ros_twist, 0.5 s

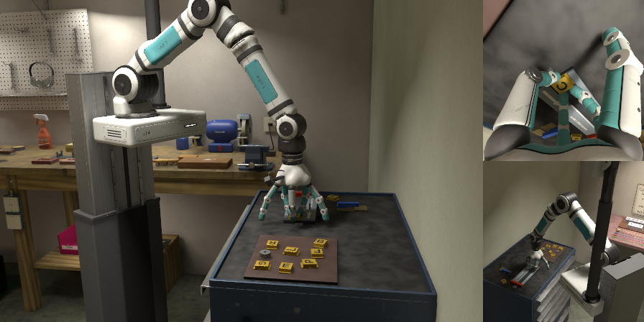R 589 131 26, 3 1 -100, -50 87 0, 26, tips 0 -22 146, 89 -29 145, 11 17 146, -12 17 146, -89 -29 145. Camera 1315 -916 475, -64 73 -22, 75 66 -3

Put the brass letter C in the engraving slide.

twist: {linear: {x: -0.004, y: 0.008, z: 0.008}, angular: {x: -0.02, y: 0.04, z: 0.01}}
gripper: {position: 0.038}
thumb: {thumb_x: 0.000, thumb_y: -0.014, thumb_z: 0.001}
index: {index_x: 0.025, index_y: -0.008, index_z: -0.014}
middle: {middle_x: 0.010, middle_y: 0.013, middle_z: 0.002}
ring: {ring_x: -0.010, ring_y: 0.011, ring_z: 0.002}
little: {little_x: -0.021, little_y: -0.007, little_z: -0.012}
